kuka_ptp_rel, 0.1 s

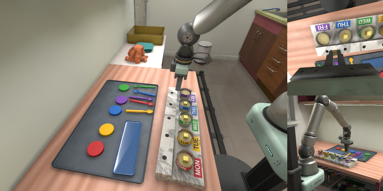R joints 15 19 2 118 -1 43 -4, 462 -97 116, 0 0 -100, 14 99 0, 15. Torso joints 475. Base. Camera 549 442 491, 10 -77 -63, -99 -13 1

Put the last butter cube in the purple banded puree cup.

PTP_REL {A1 1.76, A2 -0.94, A3 -0.32, A4 1.71, A5 0.37, A6 -0.88, A7 -2.91}
GRIP(14.3)
